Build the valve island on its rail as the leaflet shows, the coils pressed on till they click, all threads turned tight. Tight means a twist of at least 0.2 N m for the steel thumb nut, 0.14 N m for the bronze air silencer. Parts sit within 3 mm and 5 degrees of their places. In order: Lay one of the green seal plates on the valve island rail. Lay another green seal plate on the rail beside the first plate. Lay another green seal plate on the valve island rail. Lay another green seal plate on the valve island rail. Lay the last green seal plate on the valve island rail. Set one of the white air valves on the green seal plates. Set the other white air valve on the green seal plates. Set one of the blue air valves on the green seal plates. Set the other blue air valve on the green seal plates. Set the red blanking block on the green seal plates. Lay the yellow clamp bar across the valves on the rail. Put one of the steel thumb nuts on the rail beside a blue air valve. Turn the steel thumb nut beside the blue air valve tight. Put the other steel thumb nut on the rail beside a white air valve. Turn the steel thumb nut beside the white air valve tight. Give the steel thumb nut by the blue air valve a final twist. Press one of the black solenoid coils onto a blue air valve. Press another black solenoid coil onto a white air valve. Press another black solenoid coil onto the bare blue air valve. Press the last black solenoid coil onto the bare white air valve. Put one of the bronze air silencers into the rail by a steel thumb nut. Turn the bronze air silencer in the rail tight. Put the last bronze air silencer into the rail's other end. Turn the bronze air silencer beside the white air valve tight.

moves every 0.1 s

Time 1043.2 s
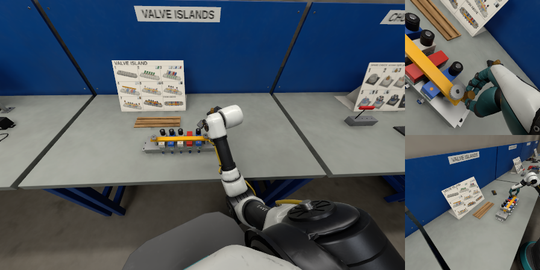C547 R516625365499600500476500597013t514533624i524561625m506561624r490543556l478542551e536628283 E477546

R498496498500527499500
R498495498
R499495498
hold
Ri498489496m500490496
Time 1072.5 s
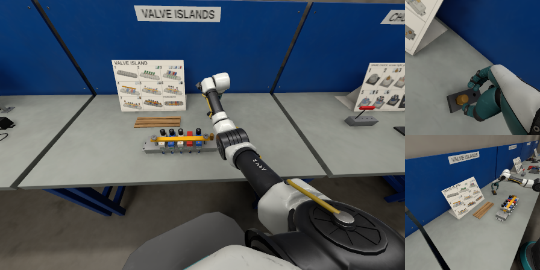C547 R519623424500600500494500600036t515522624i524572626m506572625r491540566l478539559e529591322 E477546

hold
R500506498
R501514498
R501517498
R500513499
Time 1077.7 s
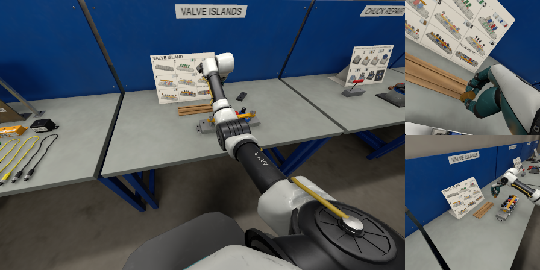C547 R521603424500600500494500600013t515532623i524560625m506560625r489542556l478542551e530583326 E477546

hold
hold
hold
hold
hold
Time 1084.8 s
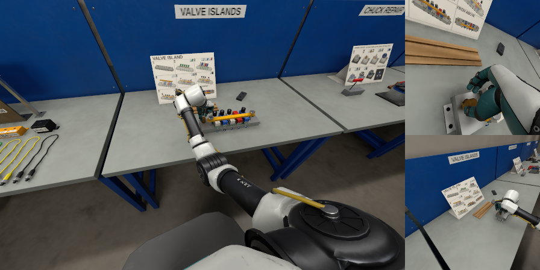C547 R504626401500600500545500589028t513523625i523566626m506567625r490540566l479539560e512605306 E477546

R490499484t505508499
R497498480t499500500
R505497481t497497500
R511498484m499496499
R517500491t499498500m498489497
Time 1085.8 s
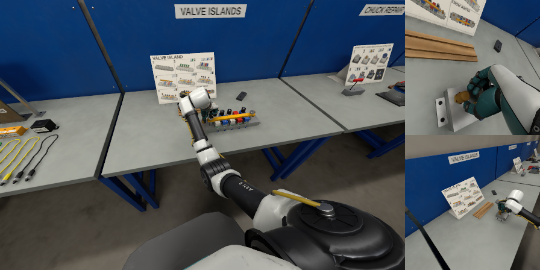C547 R510626398500600500545500589024t514525624i523565625m506563624r490539565l479539560e516609304 E477546

R487499512m500503501r500501501
R483499507t506507500
R480499500t512510500
R482499493t514514499
R489499485
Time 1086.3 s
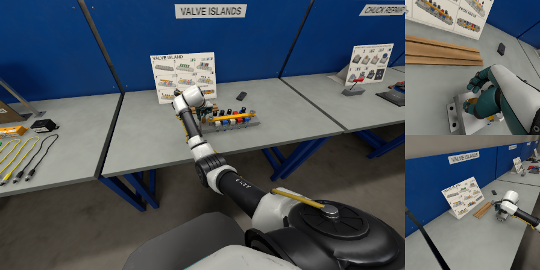C547 R502626399500600500545500589023t517528624i523566626m506566625r490540566l479539560e512606305 E477546

R497498480t500501500
R505497481t497497500
R512498484
R517500490m499490498
R518500497m499486496
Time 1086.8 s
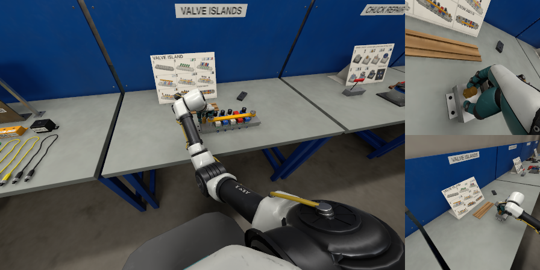C547 R505626392500600501545499590030t516528624i525571627m507574627r490540566l479539560e513611299 E477546

R516500505i498494498m499488496
R511500512i498493498m500497499
R503499517m500502501
R495498517i500500501
R488499513t501502500m500503501
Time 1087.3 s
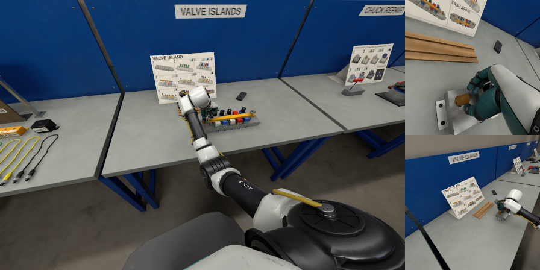C547 R509626399501600500545500589028t510522624i523565625m506565625r490540565l479539560e516608306 E477546

R482500508i501501500
R480499500t511510500
R481499493t514514500
R489499485
R497498480t500501500
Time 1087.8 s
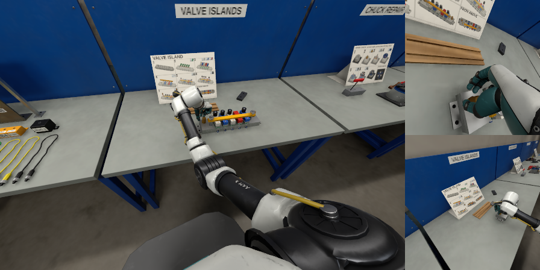C547 R502627397500600500545500589021t518530624i524566625m506566625r490540566l479539560e511607303 E477546

R505497480t497497500
R511498484
R517500491m499489497
R518500498m498485496
R516500505i498494499m499487496
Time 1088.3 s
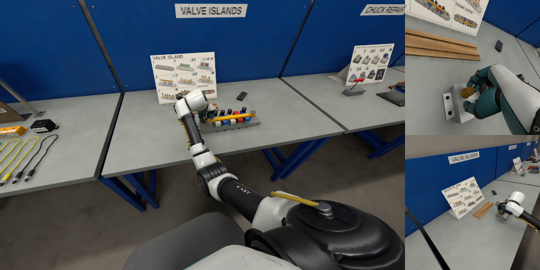C547 R507626393500600501545499589026t516527624i525571626m506566625r490540566l479539560e515612300 E477546

R511500512i498493499m500497499
R503500517m500503501
R495499517i499500500
R488499513i500501500
R483500508t505507500
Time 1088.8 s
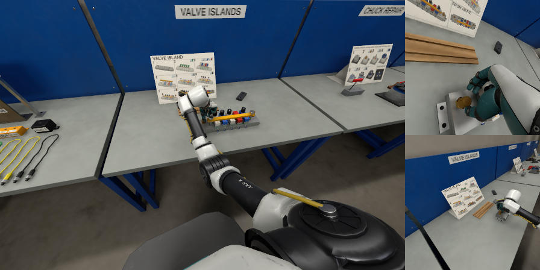C547 R508626400501600499545500589031t506519624i523565625m506566625r490540565l479539560e515607307 E477546

R480500500t510510500r500500501
R481499494t513514499
R489499493t507511498
Rt500501500
Rt498497501
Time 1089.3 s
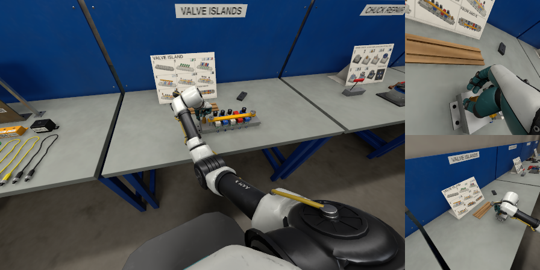C547 R502627398500600500545500589020t518531624i524566625m506566625r490540566l479539560e512606304 E477546

Rt497496501
R499498498
R498498491
R499498483
R505498482
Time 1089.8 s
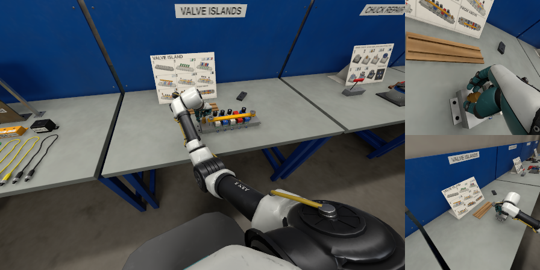C547 R502626395500600500545500589026t515527625i524566625m506571626r490540566l479539560e511608301 E477546

R511499485
R517500490m499489498
R518500497i500499500m499486497
R517501505m500488497
R512501512i498493499m500497499
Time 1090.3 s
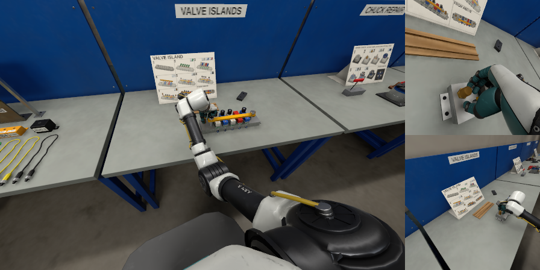C547 R508626393500600501545500589025t515527625i525570626m506565625r490540566l479539560e516611301 E477546

R503501517m500502501
R495500517i500499500m500504501
R488500513i500501500r499501501
R483500509t505506499
R480500501t511509499r499502501
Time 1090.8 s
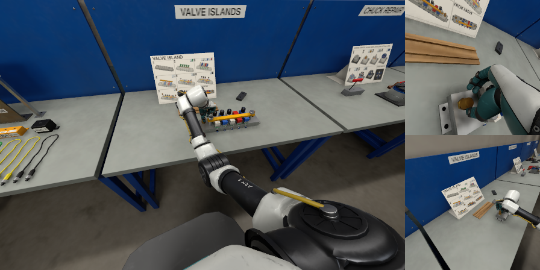C547 R506626401501600499545500589033t504518624i524566625m506566625r490540566l479539560e514606307 E477546

R481499493t515514499r500501500
R488499485t510512498
R497498480t501502500
R505497480t497497501
R512498484
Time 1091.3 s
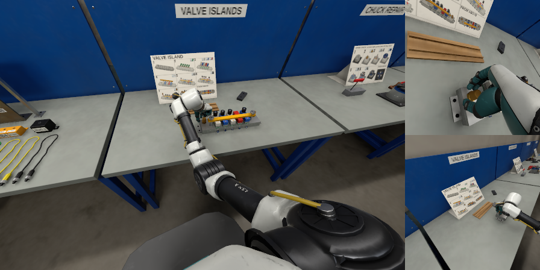C547 R502626395500600501545500589024t518530624i523566625m507573627r490541566l479539560e511610300 E477546

R517500491m498490497
R518500498t499499500m498486497
R517500505i498494499m499488497
R513501511i498493499m500496499r500500501
R504501516m501502501
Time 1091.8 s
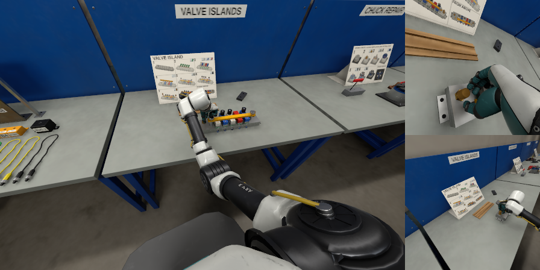C547 R510626396500600500545500589022t516527624i523566625m506562624r490540565l479539560e517611303 E477546

R495500517i501500500
R487500514m500503501r500500502
R482501509t505505499i500502500r500501502
R480501501t510509500i500501500m500501500r500501502
R481500493t513513500r500501500
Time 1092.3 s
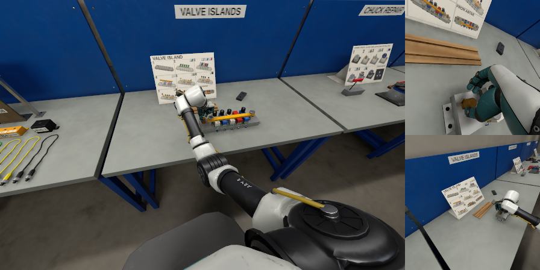C547 R504627400500600500545500589030t512521625i524566625m506566625r490540567l479539560e513606306 E477546

R489499485t507510499
R497497480t500501500
R505496481t498498500
R511498485t497497500
R516500491m498489497
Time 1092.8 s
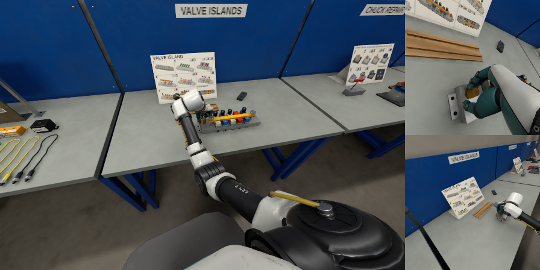C547 R503626393500600501545499589028t516529624i524566625m508577628r490541566l479539560e512611299 E477546

R518500498m498486496
R518500505i498495499m499487496
R514502511i498494499r500500501
R504501516m500501501
R495500517i500500501m500504501
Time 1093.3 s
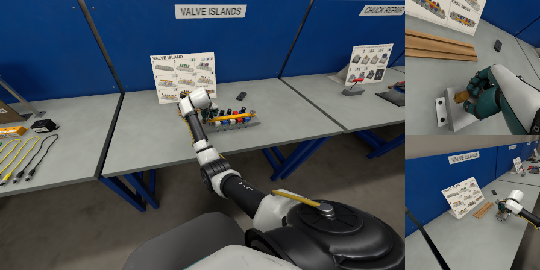C547 R510626398500600500545500589022t514526624i523565625m506562624r491539564l479539560e516609304 E477546

R488500514i500501500
R483501510t505505500i500501500m500502501r499501502
R480501501t511508500r499501502
R480500493t515512500
R488500486t510512499r500501500
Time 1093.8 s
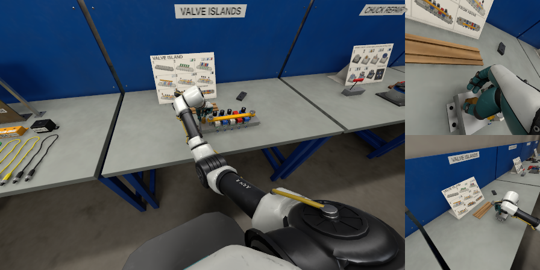C547 R503627400500600500545500589027t514524625i524566625m506566626r490540566l479539560e511606305 E477546

R496498481t501502500r500500499
R505497481t497498500
R512498484
R517499490m499490497
R518500498m499486496
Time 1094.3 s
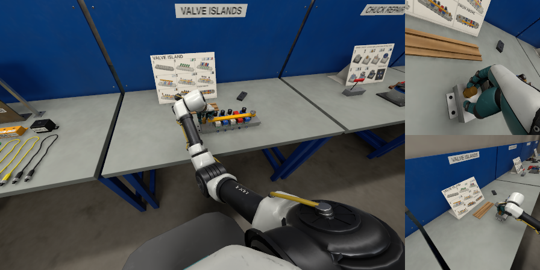C547 R505626393499600501544499590030t516528624i525571626m506574628r490540565l479539560e513611299 E477546

R518500505i498495499m500487495
R516502511i498494499m500491496r501501502
R506502516m500501500
R496501517i501500500m500504502
R487501514i501501500
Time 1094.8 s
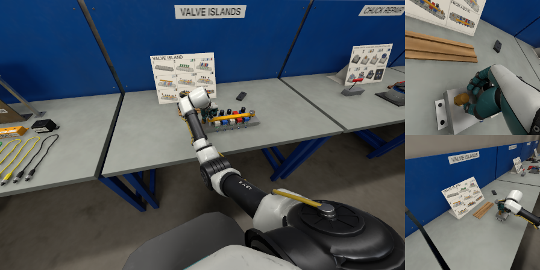C547 R509626399501600500546499589025t512524625i523565625m506564624r491539564l479539560e516608306 E477546

R482502511m500502501r499501503
R480502503t509507500r499501503
R482500494t514512499r499500501
R489499485t509512498r500500499
R496497480t501502500
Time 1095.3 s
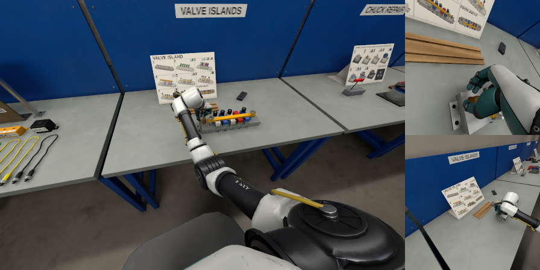C547 R502627397500600500545500589021t518530624i524566625m506566625r490540567l479539560e512607303 E477546

R504497481t498498500r500500499
R512498485t497497501
R518500490m498490497
R519500497m498486496
R520500505i498499500m499485496
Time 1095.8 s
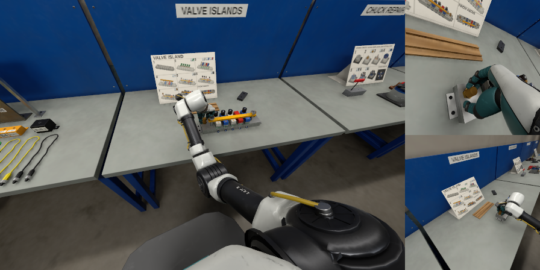C547 R505627393499600501544500590028t516528624i526567625m507575627r490540566l479539560e515612299 E477546

R520500511m499487496
R510502515i498498500m500496499r500501502
R497502517m500503501
R487501515m501505502r500501502
R482502511i501500500r499502504
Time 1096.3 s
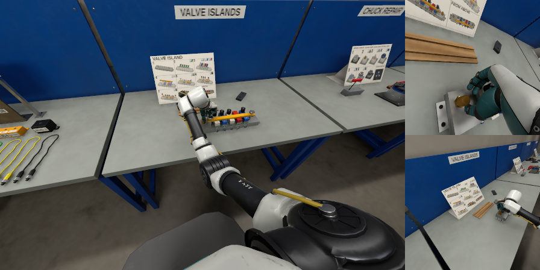C547 R508626401501600500546499589028t507522625i523566626m506564624r490539565l479539560e515607307 E477546

R480502503t509507500i501500500
R480501495t516508500r500501501
R485499495t518511500r500500499
Rt505504499
R500497498t499499500
